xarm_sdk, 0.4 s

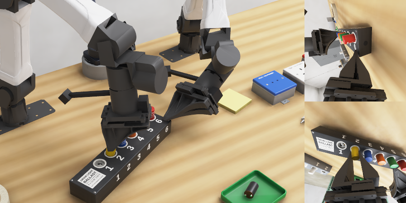R 347 -207 65, 17 2 -98, -71 70 -11, 20. L 331 -31 48, 16 -89 -44, 18 46 -87, 0. Camera 1039 -687 793, -61 53 -59, 63 77 3
right.set_servo_cartesian([346.8, -207.1, 65.2, -173.5, 7.6, -133.9])
right.set_gripper_position(223)
left.set_servo_cartesian([331.2, -30.7, 48.3, -116.7, 13.7, -176.6])
left.set_gripper_position(0)

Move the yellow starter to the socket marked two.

right.set_servo_cartesian([346.8, -209.8, 61.4, -177.6, 14.8, -135.1])
right.set_gripper_position(110)
left.set_servo_cartesian([331.1, -30.6, 48.3, -116.8, 13.7, -176.6])
